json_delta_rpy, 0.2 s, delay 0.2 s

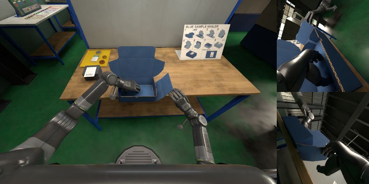R 451 -217 906, 91 35 -21, -1 53 84, 41, tips 15 19 125, 21 75 125, 4 74 125, -12 76 121, -27 77 109. L 503 50 868, 32 -2 -95, -1 100 -3, 71, tips 13 -4 124, 20 -89 125, 4 -90 125, -12 -91 122, -27 -93 108. Base. Head 0 52. Camera 68 0 1428, 61 0 -79, 0 -100 0

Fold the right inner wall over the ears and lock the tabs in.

{"right": {"position": {"x": 8.0, "y": 28.7, "z": 10.7}, "rotation": {"roll": -0.4, "pitch": 2.4, "yaw": 3.5}, "grip": 0.44, "index": {"index_x": -0.7, "index_y": 1.1, "index_z": 0.2}}, "left": {"grip": 0.75}}
